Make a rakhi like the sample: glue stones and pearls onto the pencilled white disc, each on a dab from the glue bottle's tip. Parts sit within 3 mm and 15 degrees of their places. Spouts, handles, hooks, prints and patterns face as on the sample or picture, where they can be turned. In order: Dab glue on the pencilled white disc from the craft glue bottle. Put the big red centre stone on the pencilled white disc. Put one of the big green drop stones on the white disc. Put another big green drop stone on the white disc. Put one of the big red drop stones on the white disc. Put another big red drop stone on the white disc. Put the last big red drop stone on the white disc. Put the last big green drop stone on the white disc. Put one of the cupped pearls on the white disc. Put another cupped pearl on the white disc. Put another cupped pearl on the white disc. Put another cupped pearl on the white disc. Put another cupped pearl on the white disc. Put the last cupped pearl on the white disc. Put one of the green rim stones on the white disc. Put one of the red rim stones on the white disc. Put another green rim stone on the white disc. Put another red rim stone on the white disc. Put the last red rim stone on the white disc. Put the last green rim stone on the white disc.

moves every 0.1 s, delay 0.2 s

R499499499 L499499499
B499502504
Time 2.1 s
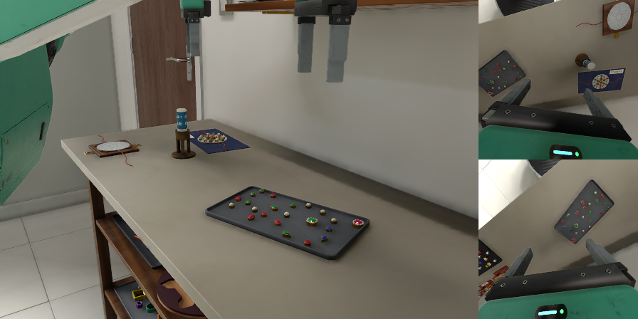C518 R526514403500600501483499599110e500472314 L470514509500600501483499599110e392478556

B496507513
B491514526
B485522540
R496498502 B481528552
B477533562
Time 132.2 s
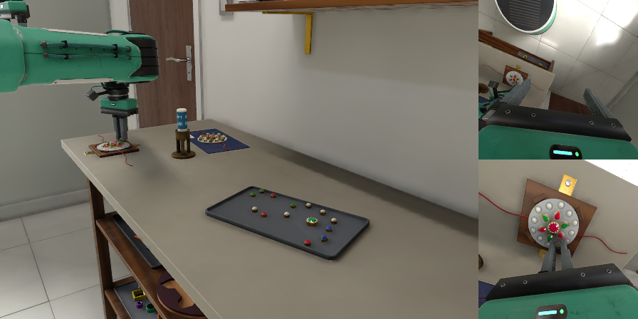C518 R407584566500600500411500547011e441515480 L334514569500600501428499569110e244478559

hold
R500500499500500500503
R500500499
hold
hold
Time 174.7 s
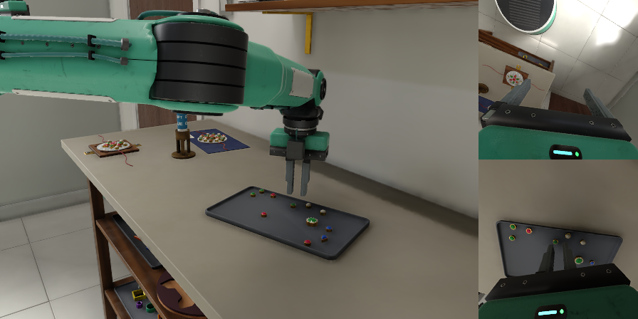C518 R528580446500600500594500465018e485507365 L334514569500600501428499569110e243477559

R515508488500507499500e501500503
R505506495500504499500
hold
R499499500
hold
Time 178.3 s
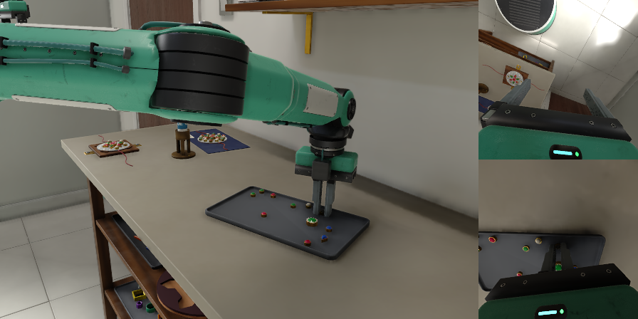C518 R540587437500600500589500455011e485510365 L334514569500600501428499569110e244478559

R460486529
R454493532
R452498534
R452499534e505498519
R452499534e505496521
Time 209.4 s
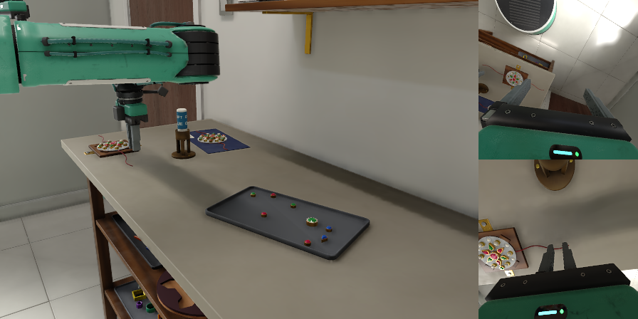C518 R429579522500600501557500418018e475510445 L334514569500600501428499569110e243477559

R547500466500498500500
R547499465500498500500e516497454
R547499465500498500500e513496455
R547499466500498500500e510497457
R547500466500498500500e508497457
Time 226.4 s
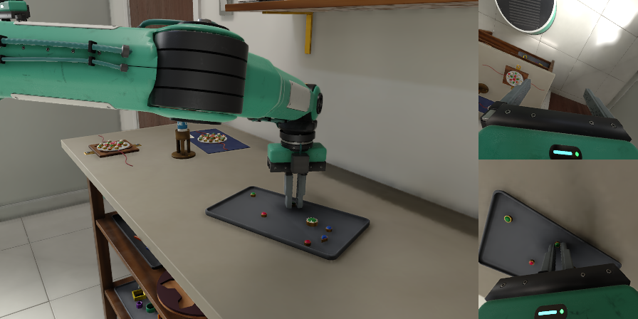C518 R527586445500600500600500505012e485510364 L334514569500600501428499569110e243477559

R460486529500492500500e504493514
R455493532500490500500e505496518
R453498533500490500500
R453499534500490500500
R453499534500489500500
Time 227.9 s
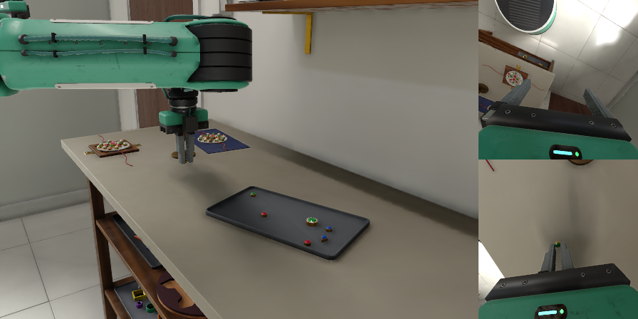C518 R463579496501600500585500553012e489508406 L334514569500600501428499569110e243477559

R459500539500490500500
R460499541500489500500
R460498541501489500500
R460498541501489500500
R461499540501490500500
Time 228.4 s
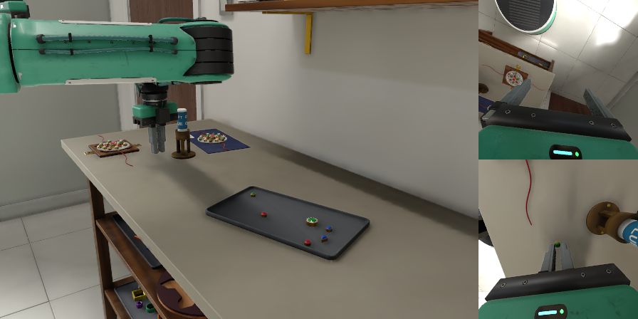C518 R444579516500600500574500567012e482509433 L334514569500600501428499569110e243477559

R461499541500490500500
R461499541500489500500
R463500539501489500500
R467501535501489500500
R477503525501490500500
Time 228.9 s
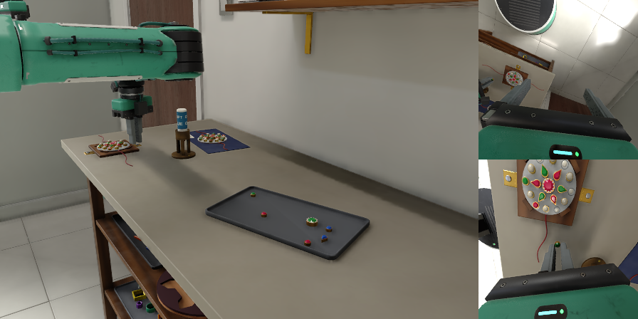C518 R424579539500600499560501580012e467510457 L334514569500600501428499569110e243477559

R486505515501492500500
R494507505501495500500
R498507500
hold
hold
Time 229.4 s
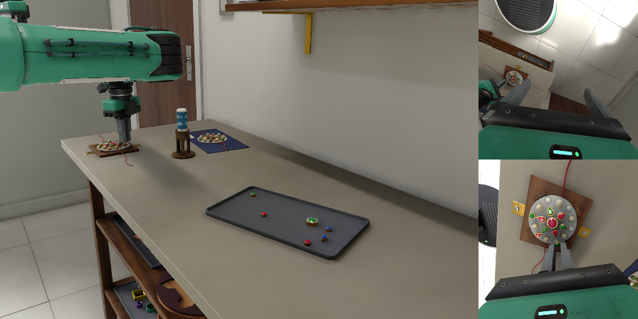C518 R414582551500600500547500588012e456513469 L334514569500600501428499569110e244477559

hold
R500499499
hold
R501499498
hold
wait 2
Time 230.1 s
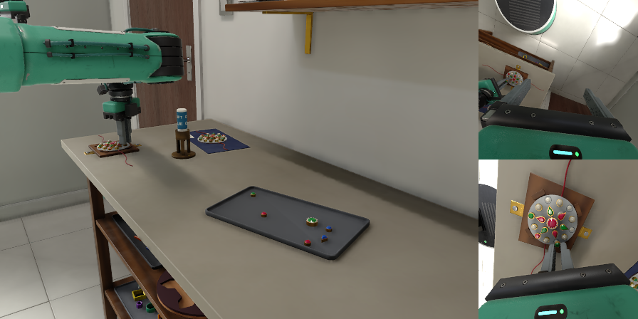C518 R414582551500600500547500588012e456513469 L334514569500600501428499569110e243477559

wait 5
R499501498
R499503497500501500500
R499504497
R500504498
R500504498
R500504499
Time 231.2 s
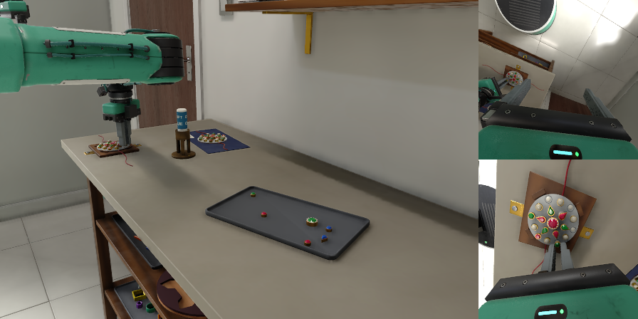C518 R414583550500600500548500588012e456514469 L334514569500600501428499569110e243477559

R500503499
R500501499500500500503
hold
hold
hold
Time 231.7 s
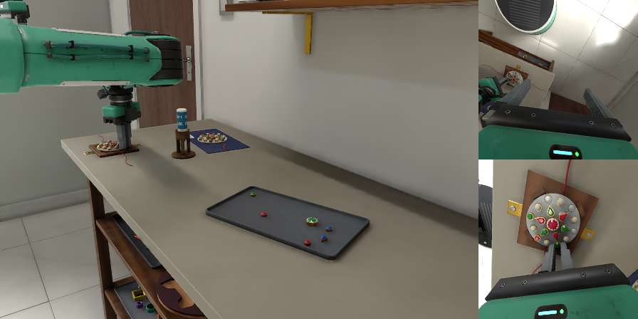C518 R414585550500600500548500588012e456515469 L334514569500600501428499569110e243477559

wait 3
R501492498
R503485496e502490500
R512482485
R522485472
R533490462
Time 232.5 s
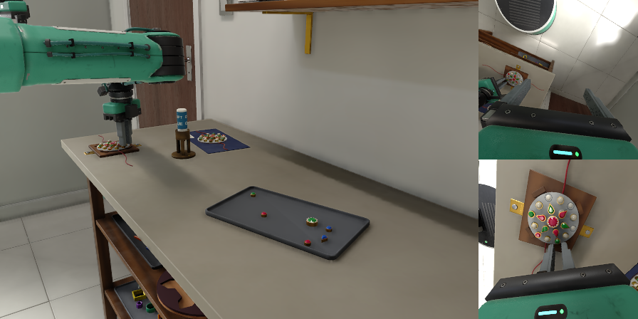C518 R414582550500600500548500588015e456513468 L334514569500600501428499569110e244477559

R536495458500500500503
R537499457
R536500457
R537500457
R537499456
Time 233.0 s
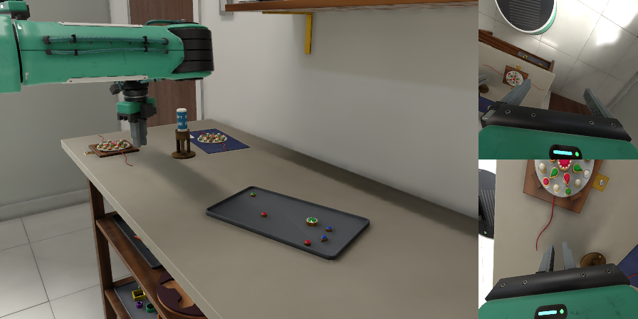C518 R431579530500600501547499588018e472509451 L334514569500600501428499569110e244477559

R537499456
R536499457
R536500457e516497453
R537500457e514494451
R537499457
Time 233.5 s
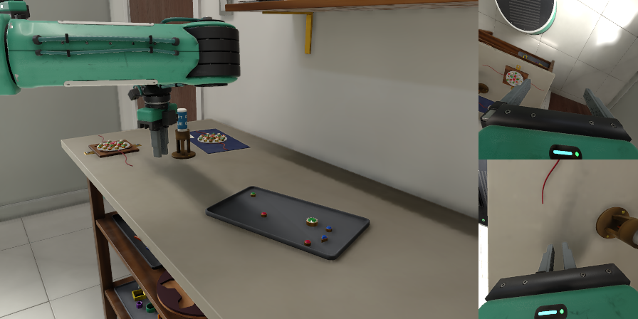C518 R449579507501600501547499588018e484509426 L334514569500600501428499569110e243477559

R537499457
R536500457
R536500457
R536500457500499501500
R537499458
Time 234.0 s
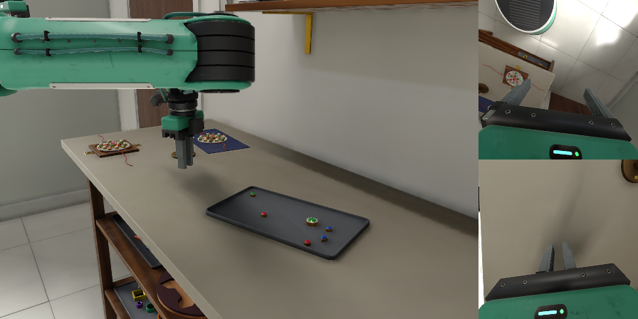C518 R466579487501600501547499588018e489507399 L334514569500600501428499569110e243477559

R537499457e496497455
R536500457
R536500458
R536500458
R536499458
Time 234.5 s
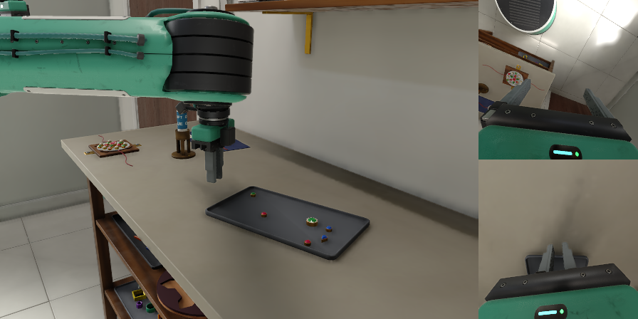C518 R487579463500600501547499588018e487506373 L334514569500600501428499569110e243477559

R536499458
R533501462
R528504467
R519507477
R510509487
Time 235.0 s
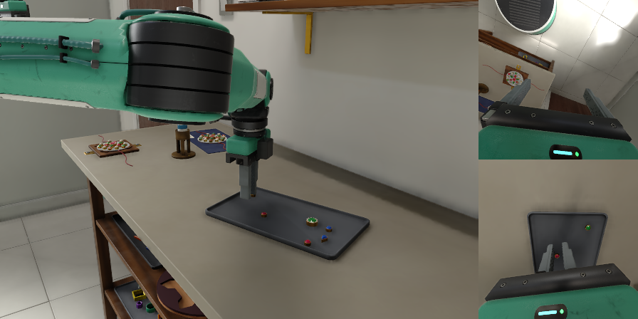C518 R504580442500600501547499588018e481507354 L334514569500600501428499569110e243477559

R504506495
hold
hold
hold
hold
hold
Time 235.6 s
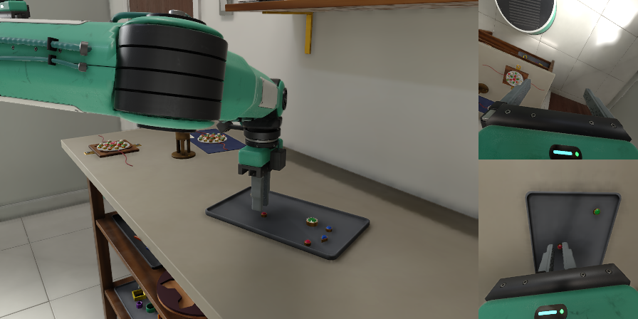C518 R509583437500600501547500588018e479508350 L334514569500600501428499569110e244477559

R498499501
hold
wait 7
R500504500
R501509500e503498505
R501510500
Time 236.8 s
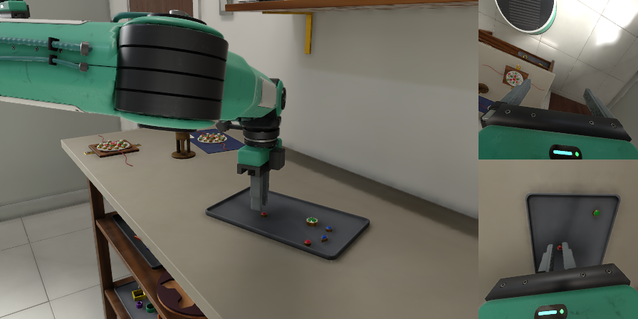C518 R508583437500600501547500588018e479508351 L334514569500600501428499569110e243477559

R500507500
R499504499
R499501499500500500492
R500499500500499500500
R500499500500498500500
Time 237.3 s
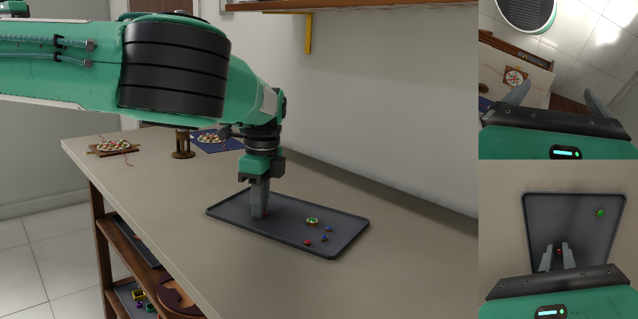C518 R509587437500600500547500588018e480508352 L334514569500600501428499569110e243477559

hold
R499499499
hold
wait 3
R499491500
R497484502
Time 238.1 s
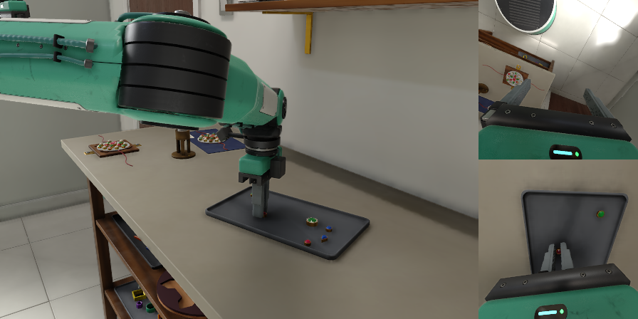C518 R509587437500600500545500589011e480508352 L334514569500600501428499569110e243477559

R487479512
R475480525
R465486536
R459494540
R458499541e513499538
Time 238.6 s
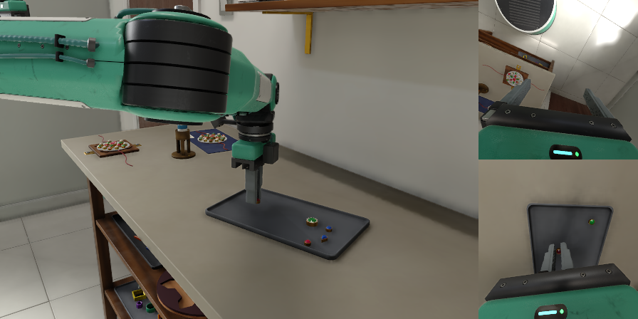C518 R504580442500600501545500589011e481507354 L334514569500600501428499569110e243477559

R457499542e512498543
R458499542e510498545
R458499541e509500548
R458499541500501500500e507501550
R458499541e504501552
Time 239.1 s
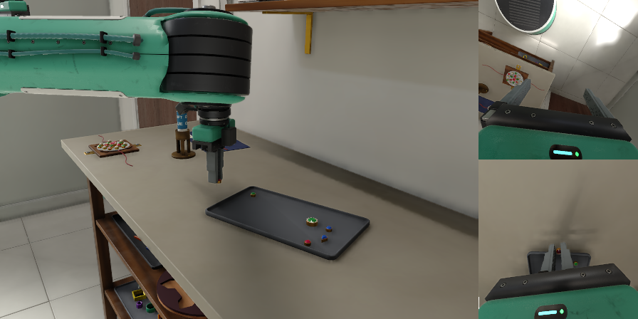C518 R483579465500600500545500589011e487506373 L334514569500600501428499569110e244477559

R458499542
R458499542
R458499541
R459499541
R458499541e488501557
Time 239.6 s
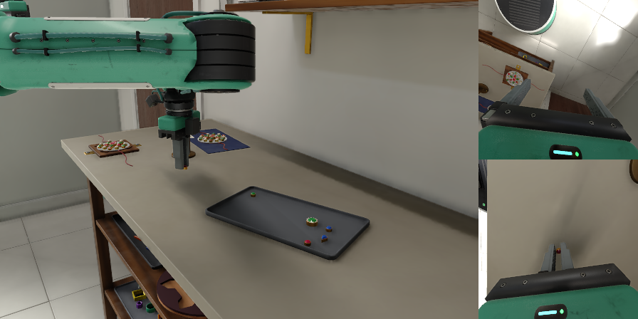C518 R462579487500600500546500589011e489507400 L334514569500600501428499569110e243477559

R459499541e485499556
R459499542
R459499541
R458499541501500500500
R458499541
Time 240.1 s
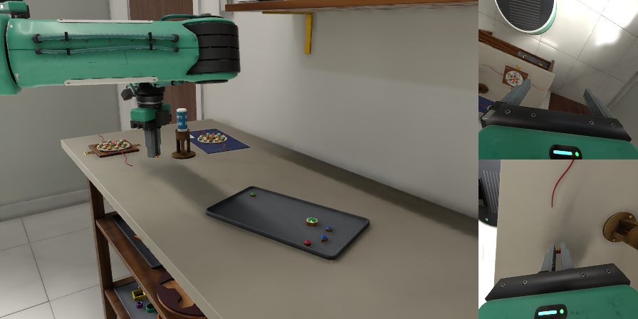C518 R443579507500600500546500589011e483507429 L334514569500600501428499569110e243478559

R459499541
R459498541
R459499541
R459499541
R459499541
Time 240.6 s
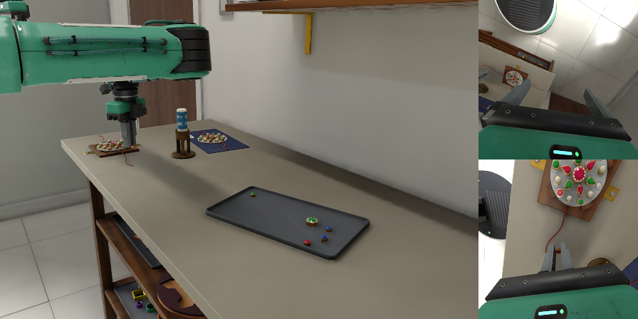C518 R420579532500600500546501589011e469510455 L334514569500600501428499569110e244478559

R459499541501501499500
R461499539
R465500535501500500500
R475503525
R485505514
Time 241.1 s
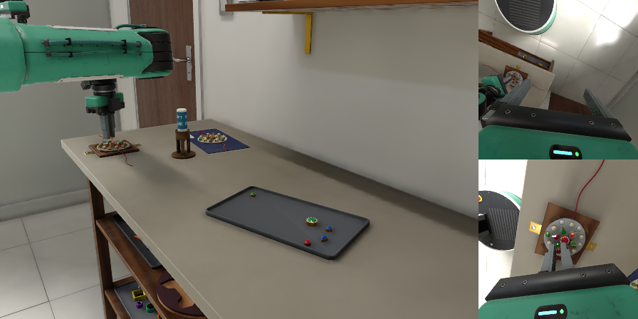C518 R399579555500600499547500588011e447512476 L334514569500600501428499569110e244478559

R495507505
R499507501
hold
R500501499
hold
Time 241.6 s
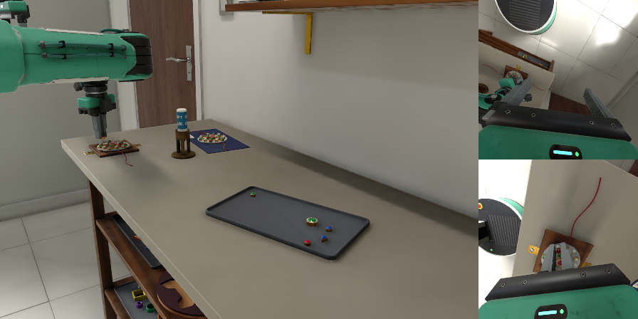C518 R392581562500600500547500588011e437514482 L334514569500600501428499569110e244477559

hold
hold
hold
R501498498
R502498497
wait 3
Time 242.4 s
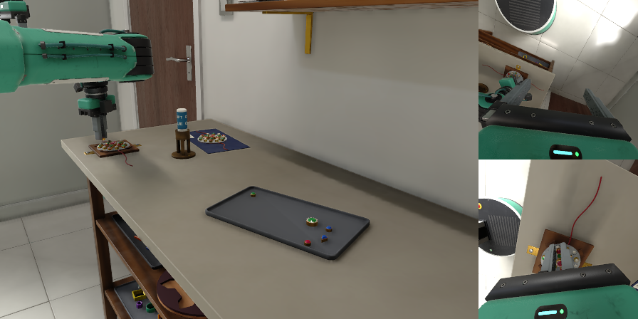C518 R392582562500600500547500588011e438514482 L334514569500600501428499569110e244477559

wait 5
R498502498
R497504498500501500500
R498505498
R500505499
R500505499
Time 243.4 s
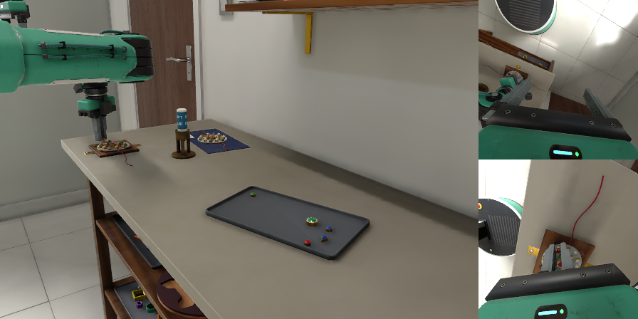C518 R392583562500600500547500588011e437515482 L334514569500600501428499569110e244477559

R500504499
hold
R500501498500500500503
hold
hold
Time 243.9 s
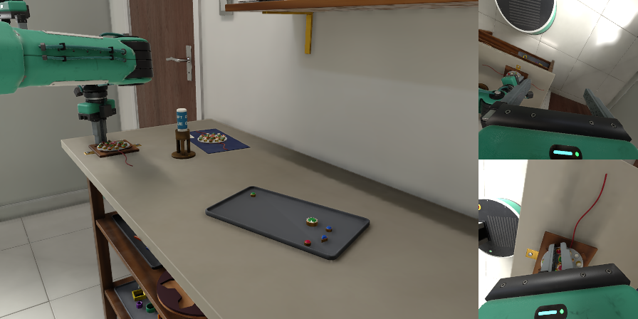C518 R392586562500600500547500588012e437516482 L334514569500600501428499569110e244477559

hold
R500492498
R503485496
R515482484501498500500
R528484470501496500500
R537490460500494500500
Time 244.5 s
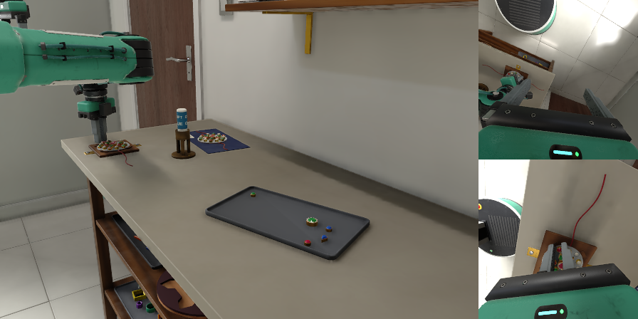C518 R392583562500600500547500588015e438515482 L334514569500600501428499569110e244477559

R539496456499493500503
R540499456499492500500
R541500456499492500500
R541500455500492500500
R541500454500493500500e536494456
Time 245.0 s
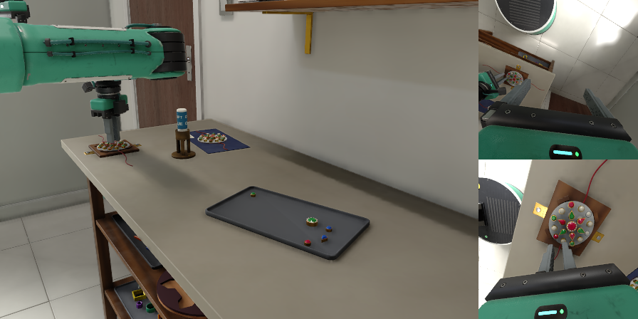C518 R409579543500600501538499593018e459511466 L334514569500600501428499569110e244478559

R540499455499493500500
R540499456499492500500
R540500456499492500500
R540499456500492500500
R540499456500493500500
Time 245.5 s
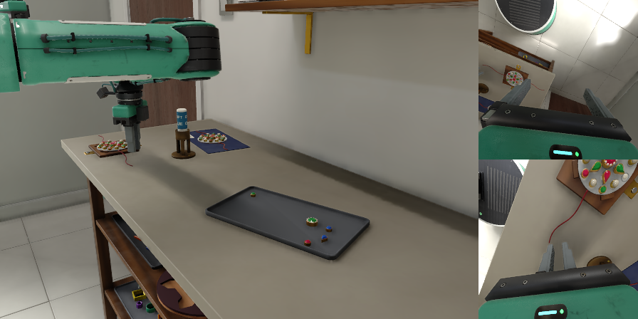C518 R429579520500600501525499597018e477508442 L334514569500600501428499569110e243477559

R540499456499493500500
R540500456499492500500
R540500457500492500500e511496448
R540500457500493500500e508495447
R540499456499493500500
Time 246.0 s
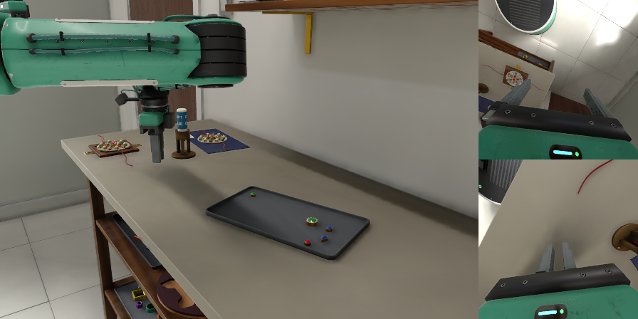C518 R450579497500600500511499599018e487508414 L334514569500600501428499569110e243477559

R539499456499492500500
R540500456500492500500
R540500456500492500500
R540500456500493500500
R540499457499493500500e492498455
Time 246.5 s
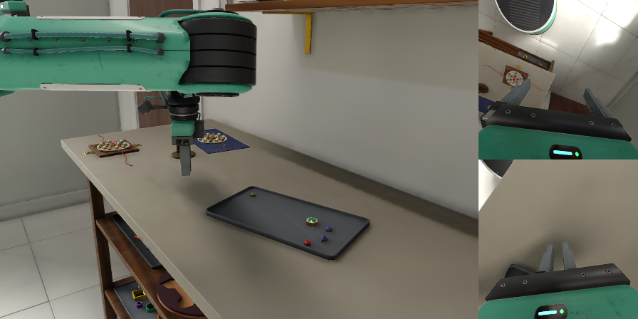C518 R470579474500600501497499600018e489506385 L334514569500600501428499569110e243477559

R539499457499492500500e491498459
R539499457500492500500e489499460
R540500457500493500500e488501462
R540499457500493500500e487501466
R539500457500492499500e488501470
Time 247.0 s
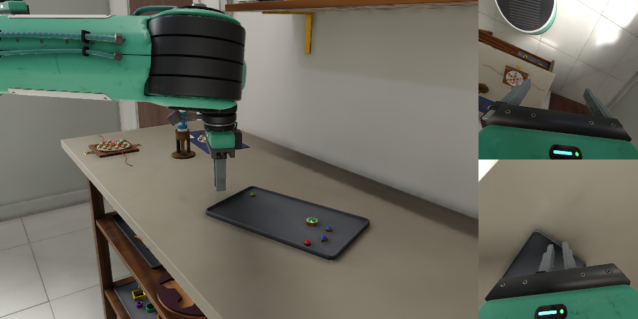C518 R490580451500600500483500599018e483506360 L334514569500600501428499569110e243477559

R539499457500492499500e487501473
R539499457500492500500e488501477
R540499457500492500500e489501480
R539500458500492499500e491501484
R536501461499493499500e493500488
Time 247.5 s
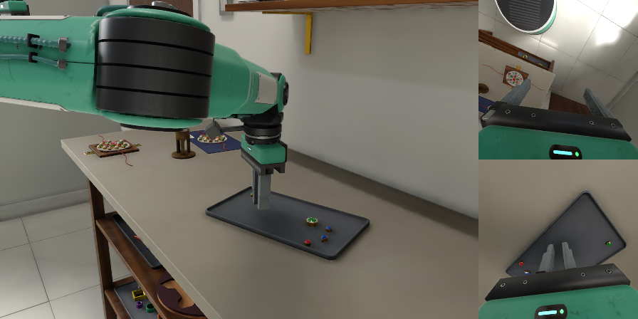C518 R508580431500600501471499596018e476507344 L334514569500600501428499569110e243477559

R532503465499493500500
R522506476500493500500
R512508485500494499500
R505506494500496499500
hold
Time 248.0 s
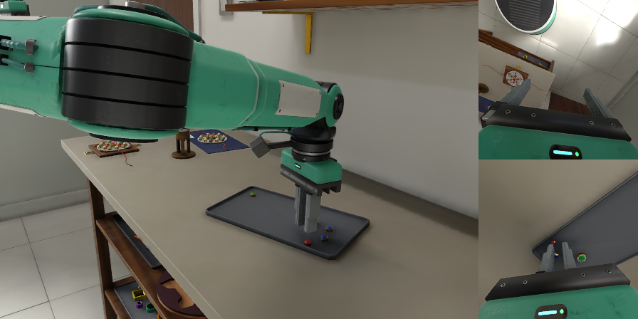C518 R528581410499600500457499590018e472507338 L334514569500600501428499569110e244477559

R499499500
hold
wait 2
R498499501
R498499502
hold
